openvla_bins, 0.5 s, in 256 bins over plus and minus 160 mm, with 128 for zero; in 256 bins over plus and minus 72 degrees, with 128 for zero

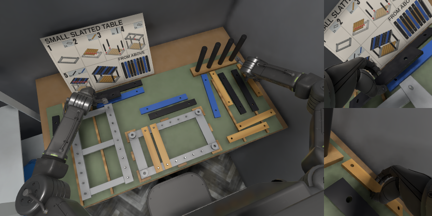R 448 -149 955, -2 38 92, 91 -38 18, 25, tips 13 23 104, 20 61 105, 5 61 105, -8 34 52, -17 33 48. L -306 -35 842, -1 38 92, 33 87 -36, 25, tips 13 -20 104, 20 -57 105, 5 -57 105, -8 -35 47, -18 -35 43. Base. Camera 847, 2 -38 -92

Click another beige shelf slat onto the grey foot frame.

127 128 127 128 128 128 31 128 128 128 128 128 128 128 128 128 128 128 125 127 129 126 96 143 146 129 128 127 31 128 128 128 128 128 128 128 128 128 128 128 128 128 128 128 128 128 128
